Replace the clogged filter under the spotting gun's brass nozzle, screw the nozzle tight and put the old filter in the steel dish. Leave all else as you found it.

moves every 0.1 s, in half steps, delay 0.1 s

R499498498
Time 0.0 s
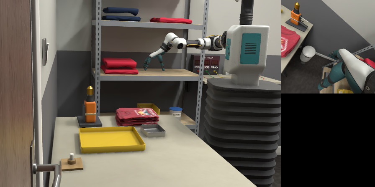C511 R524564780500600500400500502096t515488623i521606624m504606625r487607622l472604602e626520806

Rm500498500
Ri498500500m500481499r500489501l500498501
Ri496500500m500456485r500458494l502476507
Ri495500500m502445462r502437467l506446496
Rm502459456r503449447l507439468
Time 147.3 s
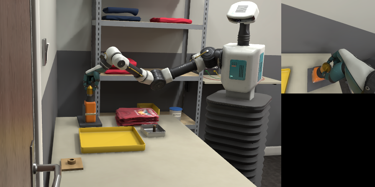C511 R436582680489596474408500538018t516523624i515568625m507545563r490543556l478542551e527572721

R510498501479588515500
R509498498487588515500
R509498496492584512500
R507498496496552505500i502485496
R504496499499518502500
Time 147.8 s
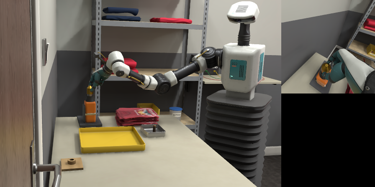C511 R436582680457588482462501593018t515523624i515567625m507545563r490543556l478542551e531575702

hold
hold
R504496501500498500500t502513497i502488497
R504496501500492500500t501505499i501496499
R501496502501476498500t500499500i500501500
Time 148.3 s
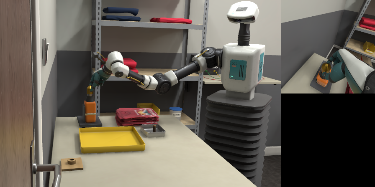C511 R436582680456588483464500593018t515523624i515568625m507545563r490543556l478542551e532574698

R499496504504456495500t500497500i500503500
R496496505509428490500t499495500i500505500
R495494505515406483500t499494500i500507500m500499505r500498504l500499504
R496490501522400481500t500496500i500505500m500498507r500499504l500499503
R497490495529404485500t500499500m500498507r500498507l501498506
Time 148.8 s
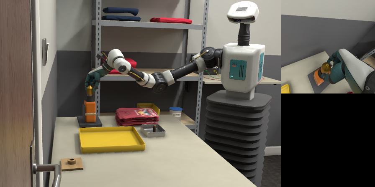C511 R436582680481594472417500556027t515517624i515575625m507544566r490542558l478541553e529575716

R498492491534406491500t500501500m499500506r500500504l500499503
R498494491537412496500m499501504r500500503l500500503
R500494494541412503500t500501500r500500502l500500502
R506494493545406511500m500500502r500500502
R508494494542402520500
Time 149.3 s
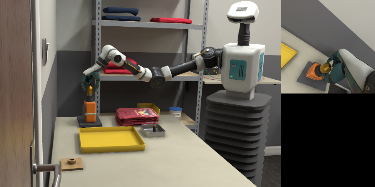C511 R436582679498600505407500463027t515517624i515576625m506543574r490541564l478540558e525567717

R509496496536400527500r500500502l501500501
R512498501529400529500r500499501
R513498504520398531500r500499501
R511498505511402526500
R509496507503414518500
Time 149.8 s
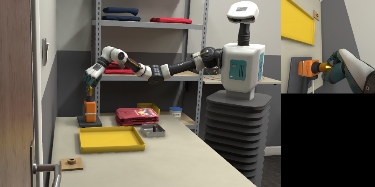C511 R436582679463592513469500405027t515517624i515576625m506543574r490540566l479540559e525566730

R507496506499422512500
R505496505498444508500
hold
R506496502500496500500
hold
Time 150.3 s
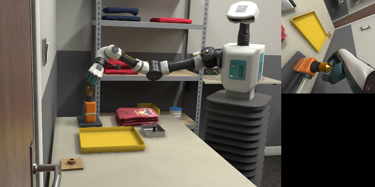C511 R436582679454588492517500401027t515517624i515576625m506543574r490540566l479540559e523560734

hold
R504496501
Rt500508500i500492500
Rt500503500i500497500
Rt500501500i500499500
Rt500499500i500495500
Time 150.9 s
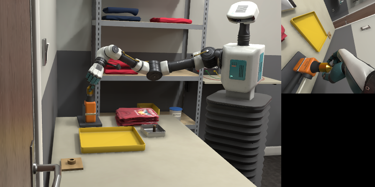C511 R436582679454588492516500401021t515521624i515571625m506543574r490540566l479540559e523560733

Ri500495500
hold
Rt500504499i500496499m500500499
Rt501510499i501492498m500500497r500500497l500500498
R504496501501510498500t501508499i501493498
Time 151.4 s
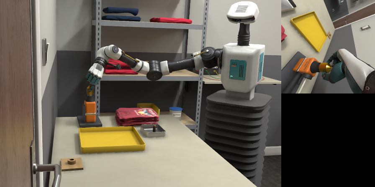C511 R436582679454588492516500401019t515522624i515569625m506543573r490540565l479540559e523560733

R502496499499540496500t501508499i501492498m500500497r500500497l501500497
R501496496500566492500m500500497r500500497
R499494496498580485500t501510498i500490498m500500497r500500497l501500498
R497494495493588479500t502511498i501488498m500500497r500500497l500500498
R496494499488588478500t502512497i501487497m500500497r500500497l500500498
